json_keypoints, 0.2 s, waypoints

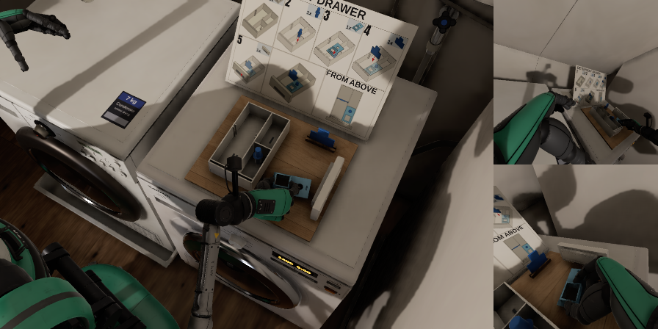R 604 -252 43, 67 33 -67, 44 -90 0, 19, tips 15 23 124, 16 71 125, 6 43 64, -9 41 57, -21 41 52. L 433 299 248, 6 -90 -44, -99 0 -12, 96, tips 15 12 123, 21 -106 124, 4 -106 125, -13 -107 122, -28 -104 102. Base. Camera 222 -512 978, 34 33 -88, 66 -75 -2
{"right": {"points": [524.2, -291.5, 123.0, 595.8, -235.0, 42.6, 612.9, -269.7, 42.8], "thumb": [15.0, 23.4, 124.0], "index": [16.1, 70.9, 125.0], "middle": [6.0, 43.3, 64.5], "ring": [-9.5, 40.5, 57.3], "little": [-21.4, 40.8, 52.3]}, "left": {"points": [425.8, 406.2, 300.4, 375.1, 298.4, 240.6, 490.2, 298.7, 254.9], "thumb": [15.0, 12.0, 123.1], "index": [21.1, -105.7, 124.2], "middle": [4.0, -106.2, 125.3], "ring": [-12.6, -106.9, 121.5], "little": [-28.1, -104.4, 102.2]}, "base": [0.0, 0.0, 0.000]}

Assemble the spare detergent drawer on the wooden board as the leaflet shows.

{"right": {"points": [526.4, -294.0, 151.7, 597.6, -239.1, 71.3, 609.6, -259.7, 71.4], "thumb": [16.3, 40.0, 120.1], "index": [17.0, 55.6, 121.0], "middle": [6.0, 44.3, 63.5], "ring": [-10.5, 41.5, 56.3], "little": [-21.1, 41.0, 52.1]}, "left": {"points": [425.7, 406.2, 300.5, 375.0, 298.5, 240.7, 490.1, 298.8, 255.0], "index": [21.1, -105.6, 124.2]}}
